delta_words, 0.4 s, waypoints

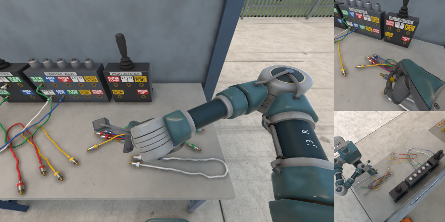R -140 410 221, -47 87 -12, -5 12 99, 1, tips 18 35 105, 18 58 107, 6 45 62, -10 43 56, -22 42 51. Base. Head 0 47. Camera 522, 0 73 68, 100 0 0

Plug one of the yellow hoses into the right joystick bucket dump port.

R right 43 up 16 away 30 tipnear 3 cw 25 close 1t504525484i507475479m500499501r500500500l501499501 B500501500 E498499
